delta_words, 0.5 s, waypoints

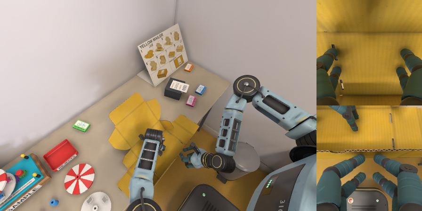R 159 762 257, -46 79 40, 65 0 76, 13, tips 18 -14 131, 19 15 131, -19 14 131, -19 -14 131. L -1 800 269, 0 100 0, 65 -1 76, 104, tips 19 60 132, 19 -60 131, -19 -60 132, -19 59 132. Base. Camera 1595, 2 80 60, 100 -3 0

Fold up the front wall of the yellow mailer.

R left 47 down 16 away 41 tipnear 9 tipright 11 close 1t501499500i500500500m500500500r500500500 L down 11 near 1 tipaway 0 close 17t500493502i500512502m500511502r500489502 B500500500
